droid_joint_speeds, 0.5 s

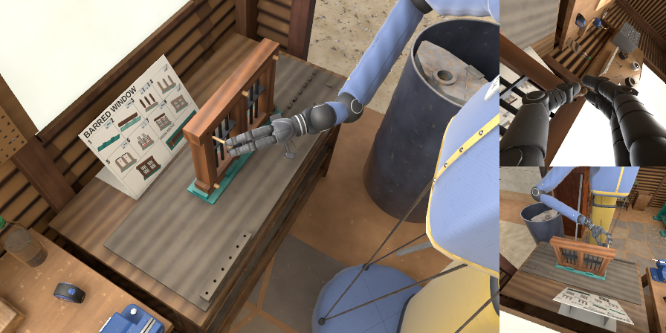R joints 41 49 -96 121 36 -18 6, 659 0 321, 74 66 -12, -30 49 82, 4, tips 0 -15 176, 15 8 177, -15 13 178. Torso joints 934. Base. Camera 345 605 1239, 22 -51 -83, -91 -41 0

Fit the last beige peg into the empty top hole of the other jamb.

[0.03, 0.00, 0.00, 0.00, -0.03, 0.01, -0.08, 1.00, 0.000, 0.000, 0.000, 0.000, 0.000, 0.000, 0.000, 0.000, 0.000, 0.000, 0.000, 0.000, 0.000]
